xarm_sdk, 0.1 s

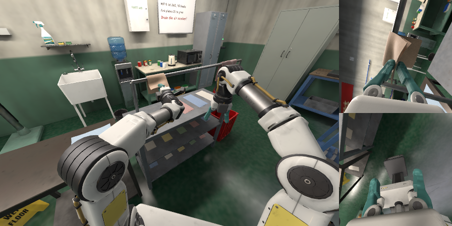R 455 -105 1149, 0 0 -100, 0 -100 0, 72. L 566 180 1224, 83 54 10, 8 5 -100, 3. Head 12 36. Camera 28 18 1466, 79 17 -59, 21 -98 0
right.set_servo_cartesian([455.1, -104.6, 1149.3, 180.0, 0.1, 0.0])
right.set_gripper_position(850)
left.set_servo_cartesian([565.6, 180.2, 1224.0, -84.5, 0.0, -56.9])
left.set_gripper_position(30)
head.move(12.0, 36.1)

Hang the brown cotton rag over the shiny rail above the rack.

right.set_servo_cartesian([455.0, -104.6, 1149.4, 180.0, 0.1, 0.0])
left.set_servo_cartesian([567.8, 181.4, 1218.9, -84.3, -0.1, -56.9])
left.set_gripper_position(3)
